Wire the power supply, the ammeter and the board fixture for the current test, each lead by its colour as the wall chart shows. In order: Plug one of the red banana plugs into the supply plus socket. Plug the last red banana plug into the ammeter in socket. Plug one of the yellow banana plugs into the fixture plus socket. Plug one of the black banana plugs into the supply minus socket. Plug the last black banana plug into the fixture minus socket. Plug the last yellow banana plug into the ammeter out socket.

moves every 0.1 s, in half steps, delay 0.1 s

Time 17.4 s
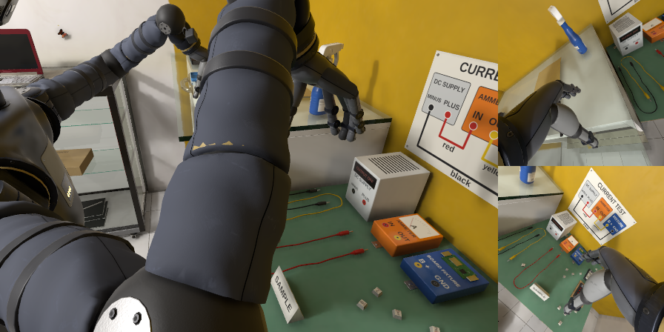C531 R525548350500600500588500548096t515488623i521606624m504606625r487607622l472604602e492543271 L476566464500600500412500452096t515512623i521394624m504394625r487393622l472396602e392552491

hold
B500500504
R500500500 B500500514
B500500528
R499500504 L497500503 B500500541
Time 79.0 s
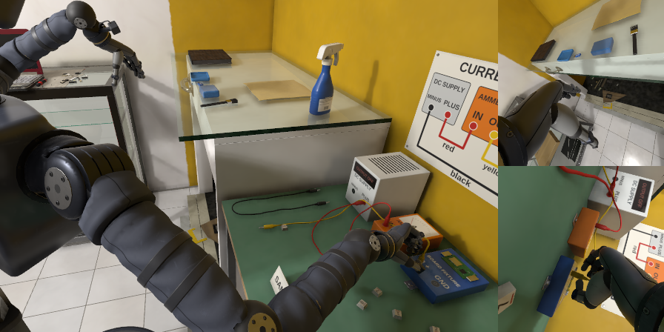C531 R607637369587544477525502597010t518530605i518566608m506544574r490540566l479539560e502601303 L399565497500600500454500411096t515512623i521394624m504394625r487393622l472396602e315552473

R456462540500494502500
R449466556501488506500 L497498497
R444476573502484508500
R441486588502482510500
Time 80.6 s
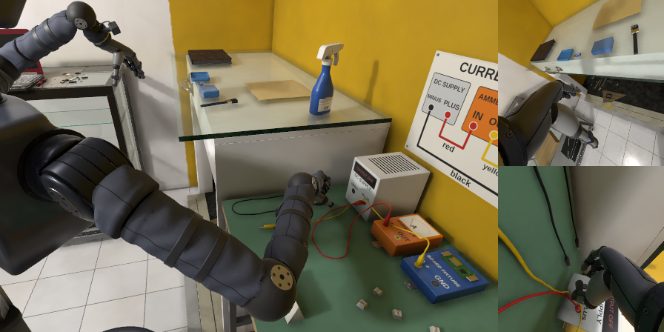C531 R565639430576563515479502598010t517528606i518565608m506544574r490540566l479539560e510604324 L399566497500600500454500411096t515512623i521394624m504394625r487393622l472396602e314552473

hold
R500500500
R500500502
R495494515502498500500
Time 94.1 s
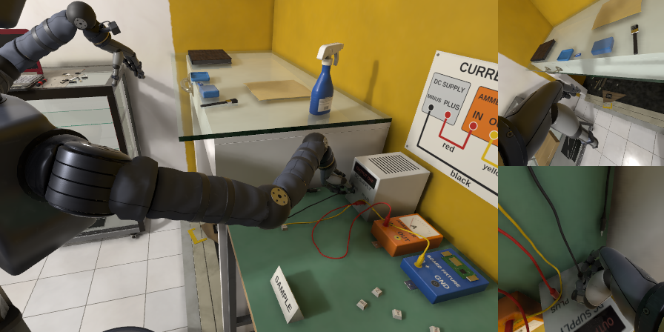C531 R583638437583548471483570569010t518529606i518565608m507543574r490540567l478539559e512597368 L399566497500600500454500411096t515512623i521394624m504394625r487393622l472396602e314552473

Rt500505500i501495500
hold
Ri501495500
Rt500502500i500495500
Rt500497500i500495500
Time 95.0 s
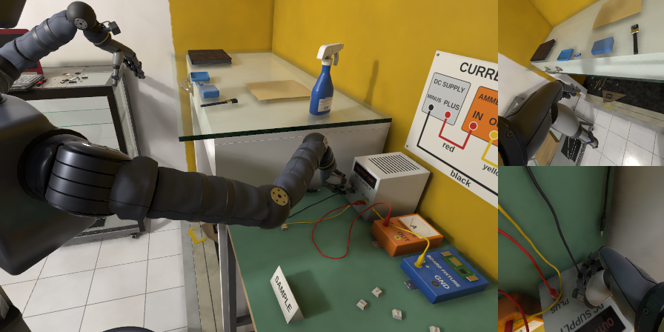C531 R583638437583548471483570569002t518532606i519556608m507544573r490540565l479539559e512597368 L399566497500600500454500411096t515512623i521394624m504394625r487393622l472396602e314552473

Rt502517491i504484489m500500497r500500497l501500497
Rt502518490i504482488m500500497r500500497
Rm500500497r500500497l500500498
Rm500500497r500500497l500500498
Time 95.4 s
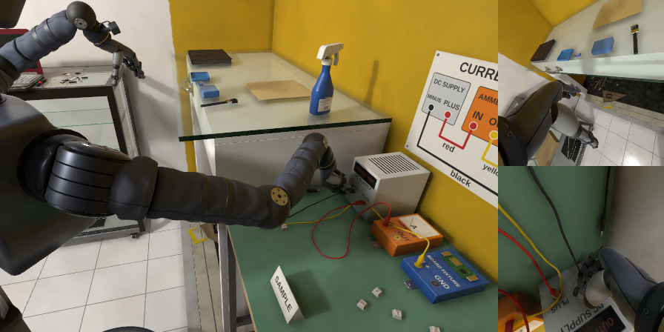C531 R583638437583548471483570569001t518534606i519557608m507544569r490540562l479539555e512597368 L399566497500600500454500411096t515512623i521394624m504394625r487393622l472396602e314552473

hold
Rm500500497r500501497l500501498
R506500499
R513498501m500500497
R517498502m500501498r499501499l500501499
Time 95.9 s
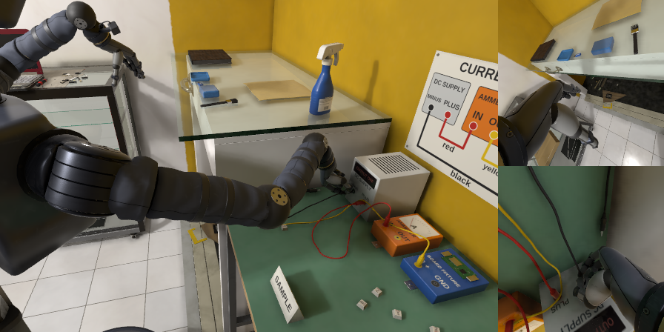C531 R583638437583548471483570569001t518534606i519557608m507544565r490540558l479540552e512597368 L399566497500600500454500411096t515512623i521394624m504394625r487393622l472396602e314552473

R523498503
R523498501
Ri503483490m500501499r500501499l500501499
R516498499
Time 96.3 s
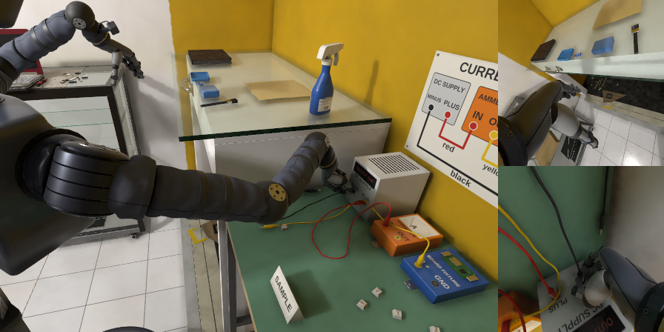C531 R585638438583549471482571569001t521534606i519556607m507545563r490541557l478541552e512596370 L398566497500600500454500411096t515512623i521394624m504394625r487393622l472396602e314552473

hold
Rt497517490i503482488r500501499
hold
hold
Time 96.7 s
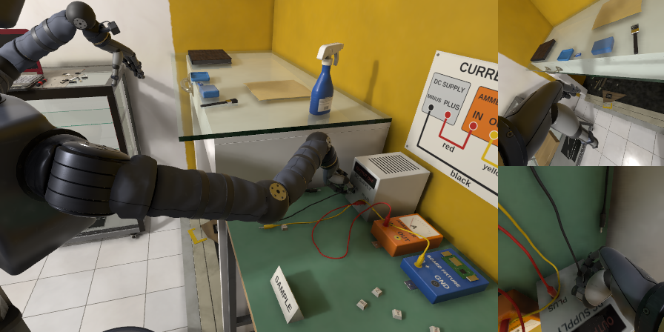C531 R586638438583548471482571569002t521534606i519556608m507545562r490542556l478542551e512596370 L399566497500600500454500411096t515512623i521394624m504394625r487393622l472396602e314552473

R503498497
R499498496
R497500497
R495498497
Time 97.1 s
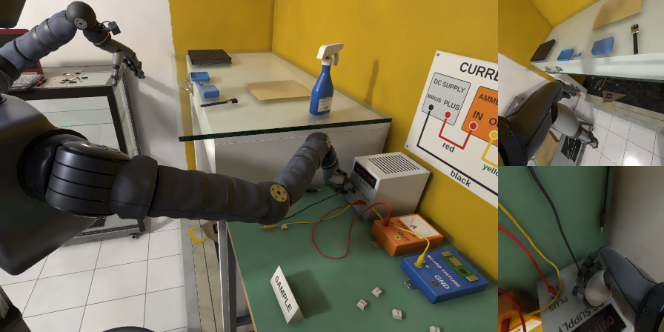C531 R585638438583548471483570569002t519534606i519557609m507545562r490543556l478542551e512596369 L399566497500600500454500411096t515512623i521394624m504394625r487393622l472396602e314552473

hold
hold
hold
Rt501508496i502489493
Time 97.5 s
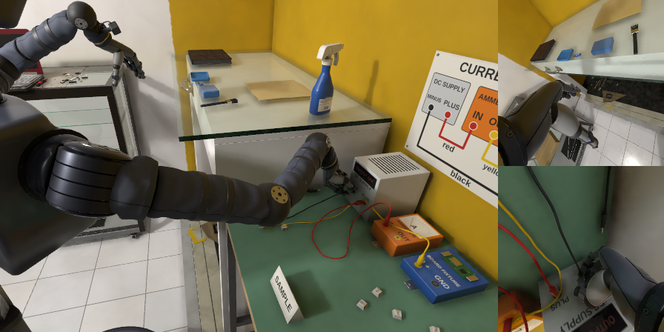C531 R585638437583548471483571569001t517535606i519557609m507545562r490543556l478542551e512596369 L399566497500600500453500411096t515512623i521394624m504394625r487393622l472396602e314552473

R496498501t501500500i500499500
R496496501t500498500i499502500
R496498501t500496501i498503499
Rt500495501i499504499
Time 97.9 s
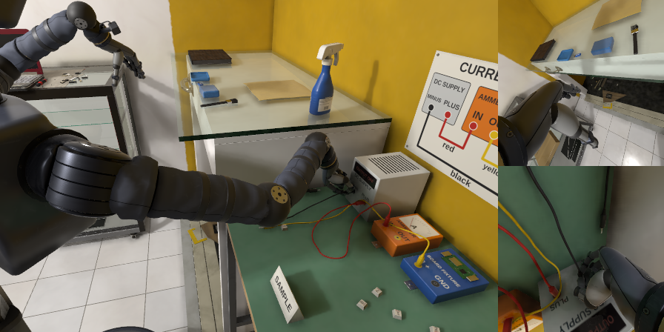C531 R585638437583548471483570569002t517534606i519558610m507545562r490543556l478542551e512596369 L399566497500600500454500411096t515512623i521394624m504394625r487393622l472396602e314552473

R496496501t500494501i499507499m500499503r500499502l500499501
R491488504t500498500m500498507r500498506l501497503
R485480507t501500500i500503499m500498507r500499505l500499504
R480472512503504503500i500500499m499499507r500499503l500499503
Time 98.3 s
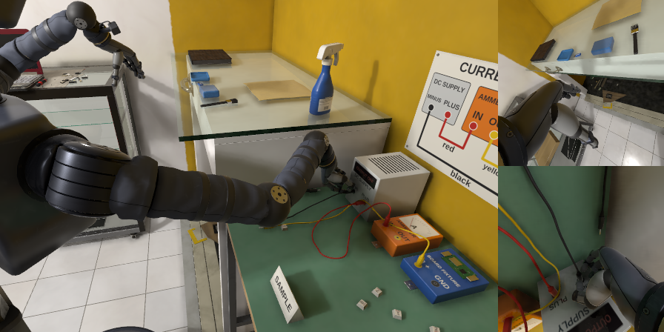C531 R584637438583548471483570569011t517528607i518564609m507545564r490542557l478541551e512596369 L399566497500600500454500411096t515512623i521394624m504394625r487393622l472396602e314552473

R474466514506510511500m499500505r500500502l501499505
R469464509515518521500r500500502
R467466501523526530500r500500502l501500504
R467470491528528535500m500500501r500500502
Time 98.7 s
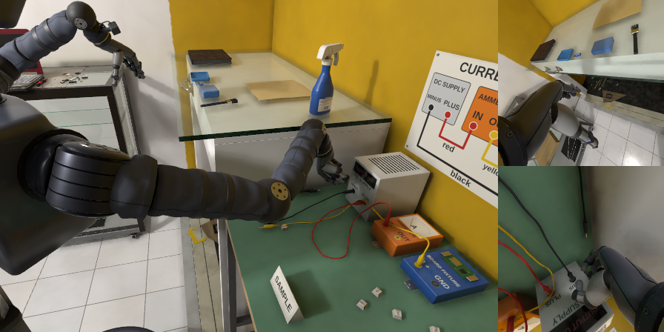C531 R578630440576557468482564574010t517529607i518565608m506543573r490541562l479539558e512594370 L399566497500600500454500411096t515512623i521394624m504394625r487393622l472396602e314552473

R468478482529528541500r500500502l500500501
R467482479530528543500r500500502
R467486479532526542500
R465494481532522544500
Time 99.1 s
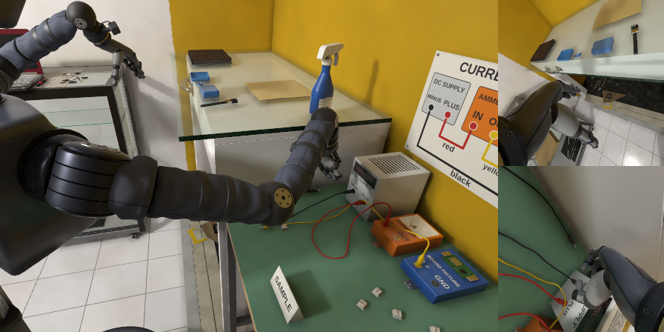C531 R570626438552580470484544588010t518529607i518565608m506543574r490541565l479539560e514594366 L399566497500600500454500411096t515512623i521394624m504394625r487393622l472396602e314552473

R470504482532518544500
R479524490532514542500
R489542498529512539500
R495548505520508528500
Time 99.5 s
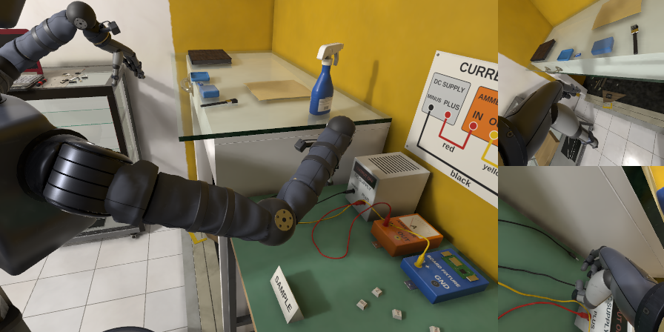C531 R561627435515598489489512599010t518529607i518565608m506543574r490541566l479539560e514599358 L399566497500600500454500411096t515512623i521394624m504394625r487393622l472396602e314552473

R499540506512504516500
R499522504
hold
R500500498500500500500
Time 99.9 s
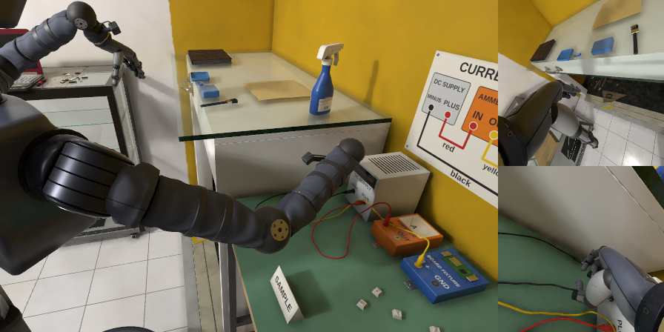C531 R560636436500600500492500600010t518529607i518565608m506543574r490541566l479539560e512603358 L399566497500600500454500411096t515512623i521394624m504394625r487393622l472396602e314552473

hold
Ri499500500
Rt512506502i499507504m500502504r500500502
Rt535522500i498530511m499511532r500498515l500499504
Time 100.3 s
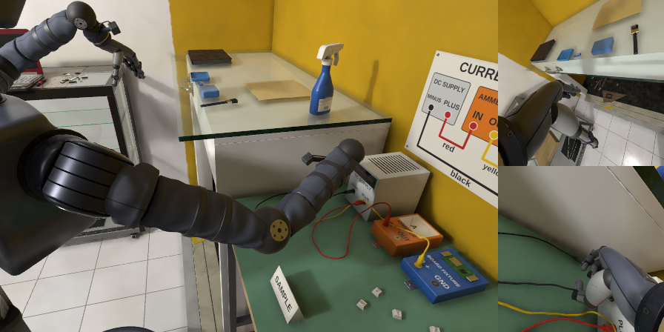C531 R560636436500600500492500600010t518529607i518565608m506543574r490541566l479539560e512603357 L399566497500600500454500411096t515512623i521394624m504394625r487393622l472396602e314552473

Rt545540489i504559502m497554551r496523547l496507529
Rt534552475i506561488m498598527r493574547l487542544
Rt506553467i508539483m500595492r493603510l478575523
Rt489537476i506515490l483570498
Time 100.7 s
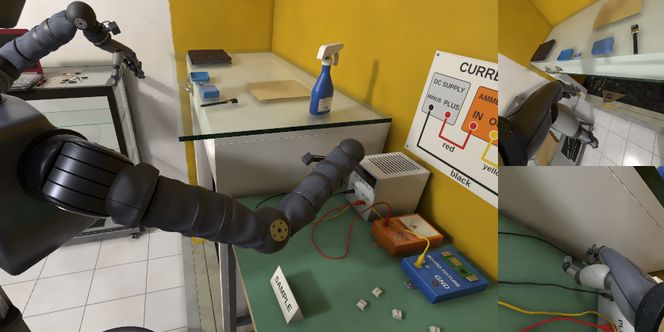C531 R560636436500600500492500600029t566567598i520623612m503599627r486566616l474548593e512603357 L399566497500600500454500411096t515512623i521394624m504394625r487393622l472396602e314552473

Rt493517485i504507493m501511492r500525487l495536487
Rt495503500i503500500m500490507r500501499l501512490
Rt496492510i503490509m500448521r501476515l502498501
Rt488485518i503482515m501404497r505424510l508458513
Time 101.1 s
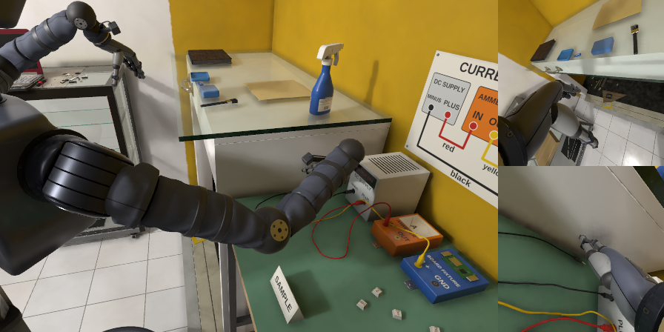C531 R560636436500600500492500600025t560602573i526640600m504646610r483638604l458617591e512603357 L399566497500600500454500411096t515512623i521394624m504394625r487393622l472396602e314552473

Rt480480516i502478515m501410454r507404470l516423493
Rt478486509m500449442r505433443l516432463
Rt487491504i500491505r502477452l516469455
Rt495497499i500493503r501498481l505496472
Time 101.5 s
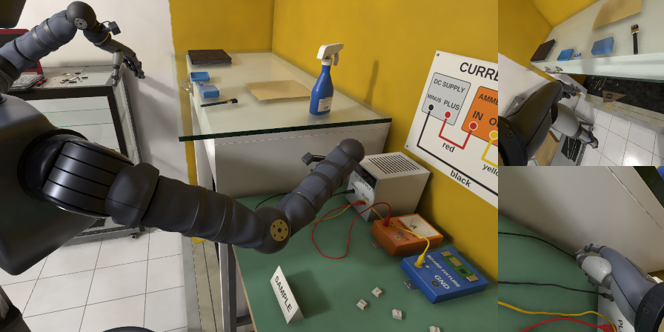C531 R560636436500600500492500600000t538583593i529617618m505541579r490538582l474542583e512603357 L399566497500600500454500411096t515512623i521394624m504394625r487393622l472396602e314552473

Rt499497501m500500494r500500495l500500490
R498502502m500501495r500501495l500500496
R498516511t500498501m500501497l500500498
R500532518
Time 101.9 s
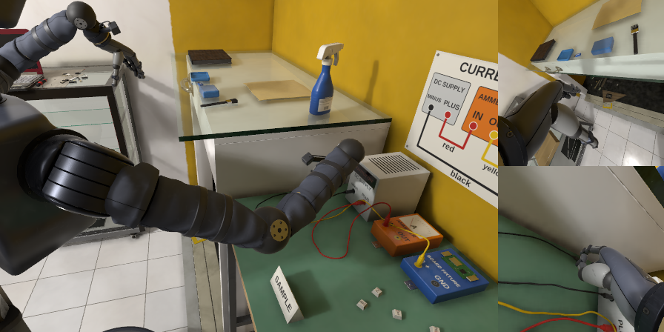C531 R560636436500600500492500600000t533579594i529610621m505540565r490537561l478537556e512603358 L399566497500600500454500411096t515512623i521394624m504394625r487393622l472396602e314552473

R498536519t499500500
R497532515t499500500
R497526507
R498522502
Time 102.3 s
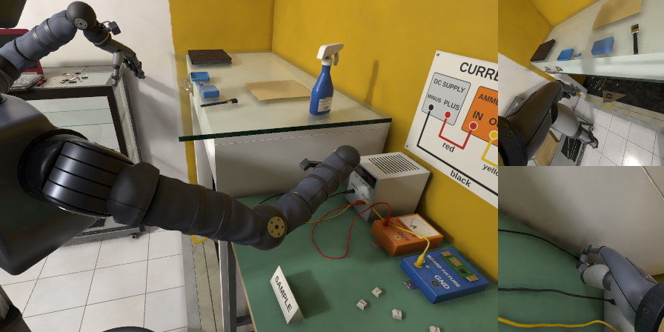C531 R560642440500600500492500600000t533578594i529610621m505540564r490537559l478537554e510605361 L399566497500600500454500411096t515512623i521394624m504394625r487393622l472396602e314552473

R500518500
R500514498
R502508489i499499501
R506502480
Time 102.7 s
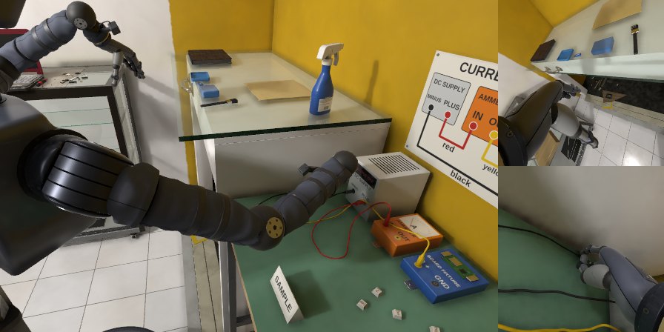C531 R560647440500600500492500600000t532578594i529610621m505540564r490537559l478537554e509606362 L399566497500600500454500411096t515512623i521394624m504394625r487393622l472396602e314552473

R510498469
R510500461
R511500455
R511500455
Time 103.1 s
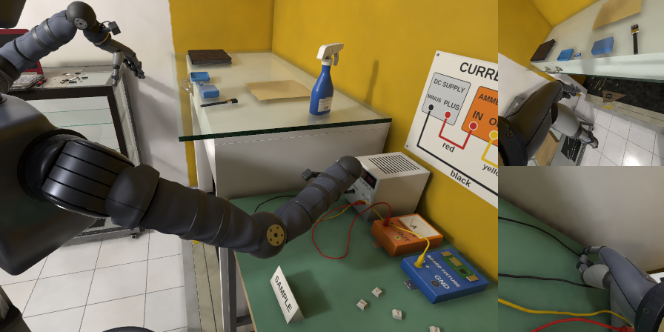C531 R561648434500600500492500600000t532578594i528610622m505540564r490537559l478537554e510607356 L399566497500600500454500411096t515512623i521394624m504394625r487393622l472396602e314552473

R510500461
R508496470
R503480487
R500462502
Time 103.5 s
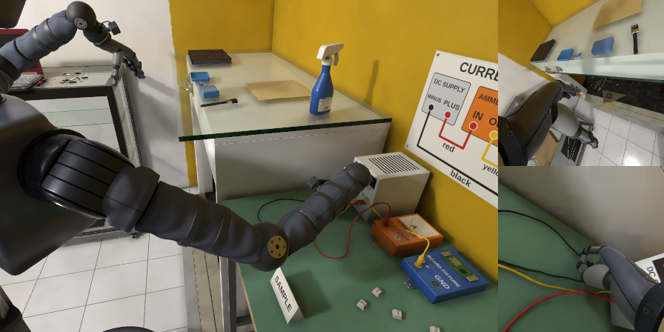C531 R563647425500600500492500600000t532578594i528610622m505540564r490537559l478537554e510607350 L399566497500600500454500411096t515512623i521394624m504394625r487393622l472396602e314552473

R500446502r500501500
R501440496
R501462494
R500488498
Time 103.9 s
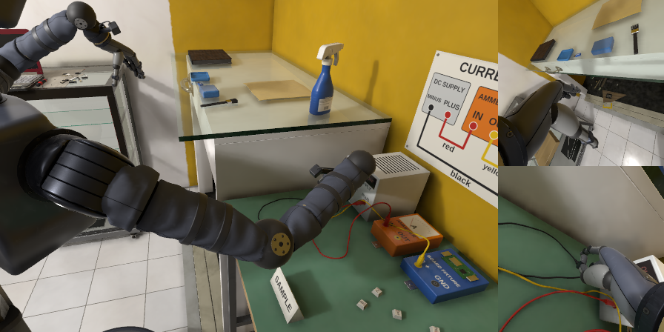C531 R564638425500600500492500600000t532578594i528610622m505540564r490538559l478537554e512604349 L399566497500600500454500411096t515512623i521394624m504394625r487393622l472396602e314552473

hold
hold
hold
hold
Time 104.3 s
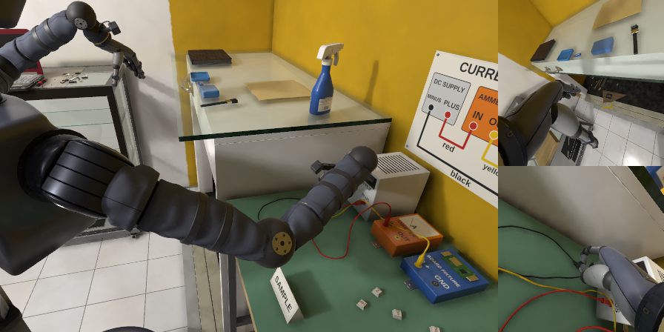C531 R564635425500600500492500600000t532578594i528610622m505540564r490538559l478537554e513603349 L399566497500600500454500411096t515512623i521394624m504394625r487393622l472396602e314552473

Rt500498502
Rt499484516i496499501m500500502
Rt493453531i491498502m500501505r500500502l500500501
Rt488427527i491497502m501502507r500501505l501500502
Rt486431511i492496501l501501504
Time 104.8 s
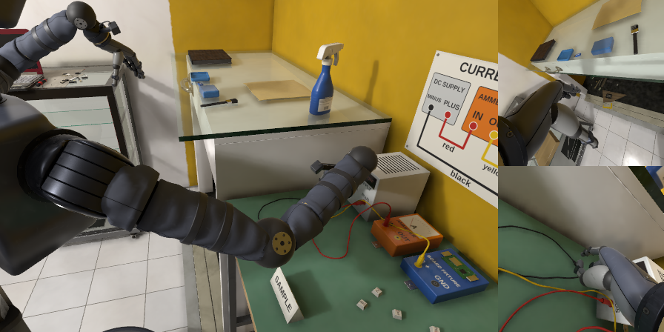C531 R564635425500600500492500600000t531560613i524609623m505540566r490538559l478537555e513603349 L399566497500600500454500411096t515512623i521394624m504394625r487393622l472396602e314552473

Rt489455498m500502505
Rt493479496i497499500r500500502
Rr500500502
Rt499497499m500501501r500501501l500501501
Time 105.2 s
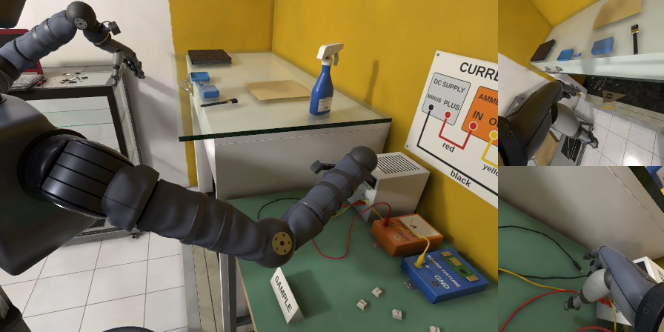C531 R564635425500600500492500600068t516491624i516605624m506543573r490539564l479538558e513603349 L399566497500600500454500411096t515512623i521394624m504394625r487393622l472396602e314552473

Rt500506501i500494502r500501501
R500498500500500498500t500514501i500484500r500501501
R498498502501502496500t500515499i500484498
R499500504500504492500t500512494i500489493
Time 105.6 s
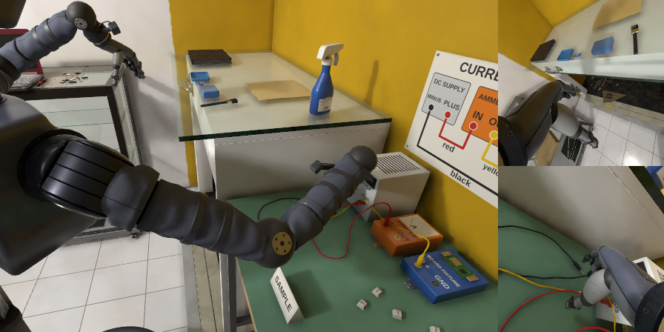C531 R564635425500600500492500600060t515495624i515597626m506544574r490540566l478539559e513603349 L399566497500600500454500411096t515512623i521394624m504394625r487393622l472396602e314552473

R497500507501504487500t500511487i501488483
R496498511503506485500t501510485i501489486
R497498513500508482500t501512488i501490491
R497500513499508478500t501512494i501490498
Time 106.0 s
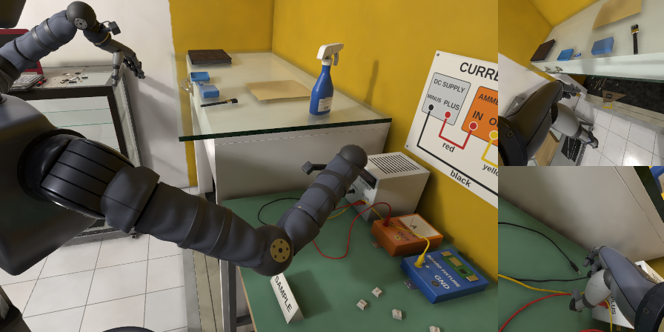C531 R563635427509600501496500600033t516513612i516578610m506544574r490540566l478539559e512606346 L399566497500600500454500411096t515512623i521394624m504394625r487393622l472396602e314552473

R497500515501508475500t501510498i501489500
R498500517500510473500t501509500i501495500
R496500517500510473500t500502500
R494500520498510474500t500500498i501495497m500500498r500500499l501500499
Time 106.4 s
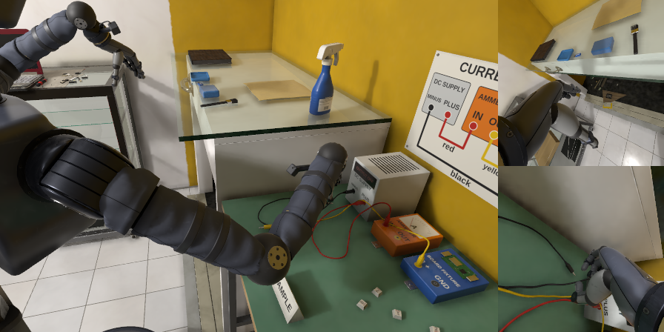C531 R564635430530595499504500600013t517527607i517567608m506544574r490540566l478539559e510608343 L399566497500600500454500411096t515512623i521394624m504394625r487393622l472396602e314552473

R494500520498510474500t500499500i500498500m501500500r499500500l501500500
R496498519498510474500t501502500m500500501r500500501
R496500517496510474500t500504499i500496499m500499500r500500499l500500499
R497502515496510474500t500501500i500501500m500500501r500500501l500500501
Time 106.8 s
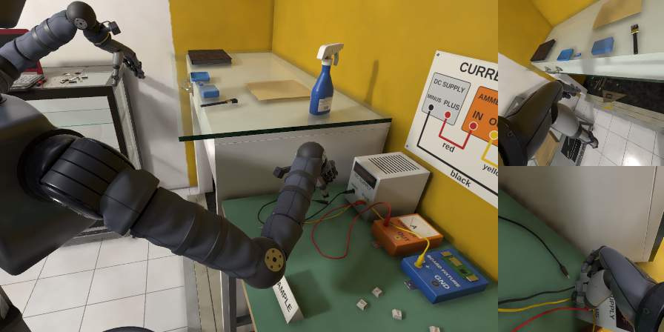C531 R563634435548587494512500599011t517528606i518565608m506544574r490540566l479539559e508611343 L399566497500600500454500411096t515512623i521394624m504394625r487393622l472396602e314552473

R497502515497510476500t500501500r500500501l500500501
R497506513498508480500t500500501m500501501r500500501l500500501
R496510511499506484500
R497514507497504488500
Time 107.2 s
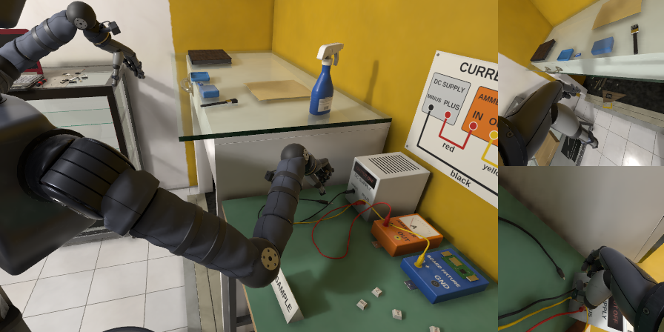C531 R563635437561578489519500598010t517529606i518565607m506544575r490540567l479539560e506614346 L399566497500600500454500411096t515512623i521394624m504394625r487393622l472396602e314552473

R499516504498502490500i500499500
R498516502499502494500
R498516502
R500512500
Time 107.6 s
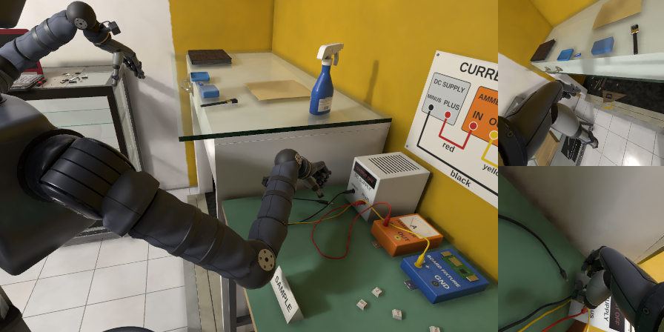C531 R563638438566574486521500598010t517529607i518565607m506544575r490540567l479539560e504616347 L399566497500600500454500411096t515512623i521394624m504394625r487393622l472396602e314552473

R500508500
R500504500
hold
hold
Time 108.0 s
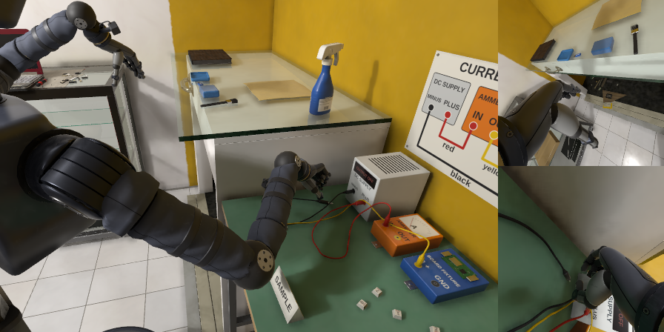C531 R563640439566574486521500598010t517529607i518565607m506544575r490540567l479539560e504617347 L399566497500600500454500411096t515512623i521394624m504394625r487393622l472396602e314552473

R508512498500502500500
R514524497500504500500
R512532497
R508534498500502500500
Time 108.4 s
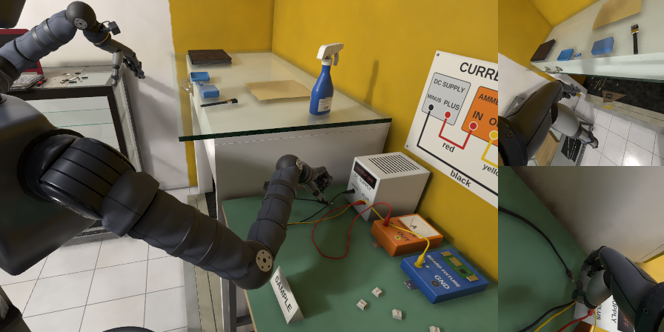C531 R565643438565574485523500597010t517529607i518565607m506544575r490540567l479539560e503618348 L399566497500600500454500411096t515512623i521394624m504394625r487393622l472396602e314552473

R503530497
R500524498
R500516500
R500510500
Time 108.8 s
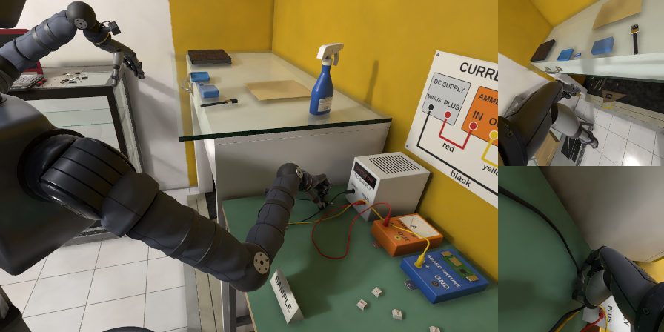C531 R566650438565574484523500597010t517529607i518565607m506544575r490540567l479539560e502619348 L399566497500600500454500411096t515512623i521394624m504394625r487393622l472396602e314552473

hold
hold
Rt501504500i500496500
hold
Rt501504500i501496500
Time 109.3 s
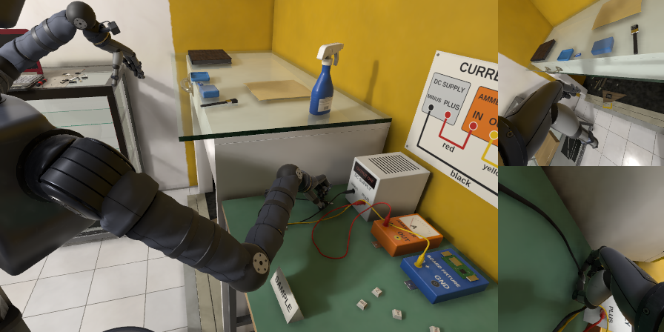C531 R566650438565574485523500597010t517529606i518565607m506544575r490540567l479539560e501620348 L399566497500600500454500411096t515512623i521394624m504394625r487393622l472396602e314552473

Ri501495500
Rt500502500
Rt500502500i500496500
Rt500503500i499500500
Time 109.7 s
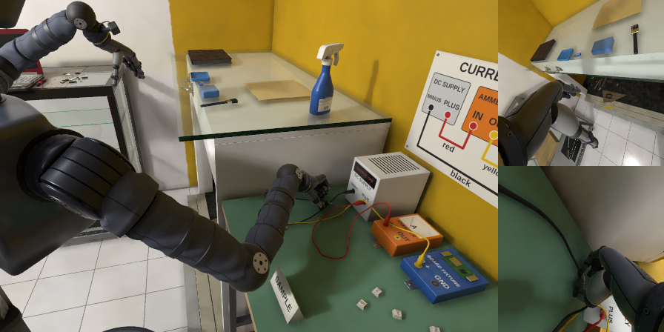C531 R566650438565574485523499597003t517534606i519559607m506544575r490540567l479539560e501620348 L399566497500600500454500411096t515512623i521394624m504394625r487393622l472396602e314552473

Rt501500499i500499499m500500499r500500499l500500499
Rt501502498i501496498m500500497r500500497l500500498
Rt501503498i501494498l501500497
Rm500500497r500500497
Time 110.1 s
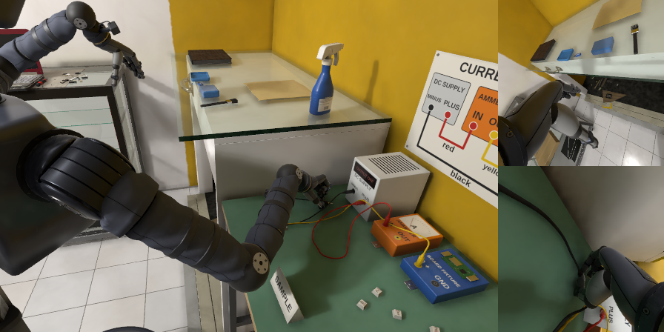C531 R566650438565574485523499597002t517535606i518559607m506544574r490540566l478539559e501620348 L399566497500600500454500411096t515512623i521394624m504394625r487393622l472396602e314552473

Rt501505498i501494498m500500497r500500497l501501497
Rm500500497r500500497
Rm500500497r500500497l500500498
Rm500500497r500500497l500500498
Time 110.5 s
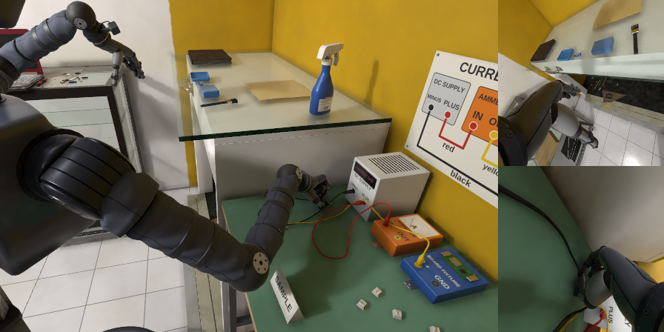C531 R566650438565574485523499597001t517534606i519558607m507544569r490540561l479540555e501620348 L399566497500600500454500411096t515512623i521394624m504394625r487393622l472396602e314552473

R502502498t501507497i501493497m500500497l500500498
R500486498t501513494i502488494m500500497r500501498l500501498
R495466497t502516491i503485491m500500497
R489444494501500506500t502512494i503489494r500501498l500501498
